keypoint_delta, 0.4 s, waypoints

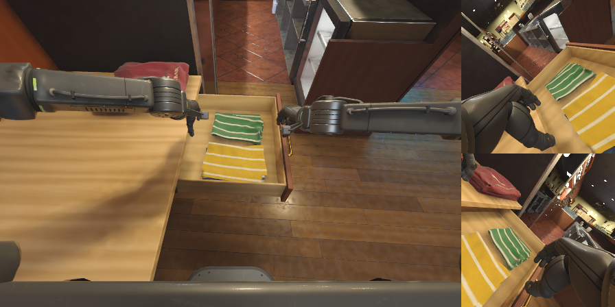R 164 452 419, -9 99 13, -16 -15 98, 34, tips 13 17 104, 18 63 105, 3 64 105, -10 64 103, -23 68 92. L -113 438 420, 0 100 0, -11 0 -99, 55, tips 13 -6 105, 18 -73 105, 3 -73 105, -11 -73 102, -23 -75 92. Base. Head 0 54. Camera 1330, 0 82 58, 100 0 0

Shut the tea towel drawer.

R568522476471494549459481516t499507500i500493499m500494500r500490500l500490500 L467487481499500496499500505t500501500i500500500m500500500r500499500l500500500 B500500499 E497496
